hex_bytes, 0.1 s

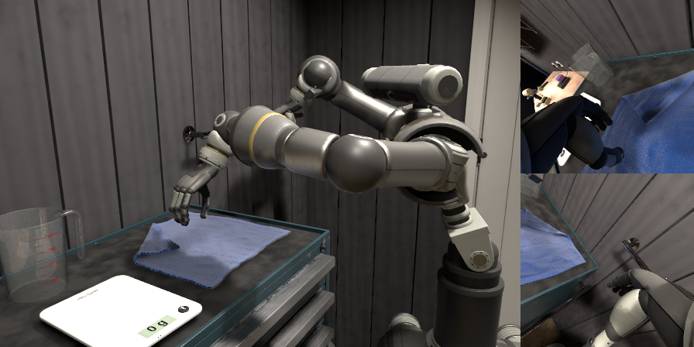R 53 193 1183, 0 100 0, -97 0 24, 81, tips 13 -10 103, 18 89 104, 3 90 105, -11 90 102, -24 88 86. L -149 297 864, 2 100 1, 85 -3 52, 35, tips 13 -16 104, 18 -63 105, 4 -64 105, -10 -64 102, -23 -65 92. Camera 1353, -1 23 97, 100 2 0

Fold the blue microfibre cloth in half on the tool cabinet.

8008008008008008000008008008008008008008008008008008008008008008008E07958B9800800800914800800800800800800800800800800800800800800800
